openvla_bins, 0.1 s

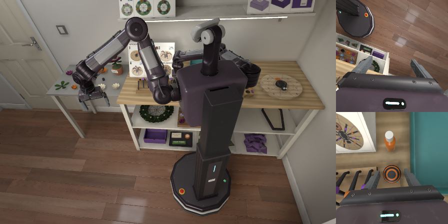R 98 -282 1561, 11 30 95, 99 2 -12, 69. L -396 -31 1036, 8 67 74, -98 20 -8, 110. Base. Camera 1031, -7 -67 -74

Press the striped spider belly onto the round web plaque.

128 132 132 128 128 128 159 128 128 128 128 128 128 255 128 128 128
